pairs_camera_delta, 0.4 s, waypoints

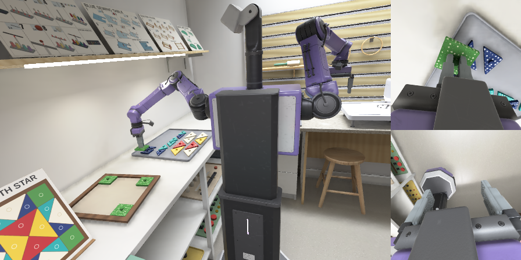R 730 -201 1113, 11 94 32, 91 3 -41, 94. L -342 96 1365, 10 94 32, 5 -33 94, 13. Base. Camera 564, -11 -94 -32

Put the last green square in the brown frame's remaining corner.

R: position x=+0 y=+0 z=+0 | L: position x=-52 y=+57 z=-150 rotation rx=-0.4 ry=-1.3 rz=-0.4 grip=-13 | base forward=+0 left=+0 turn_left=+0.0
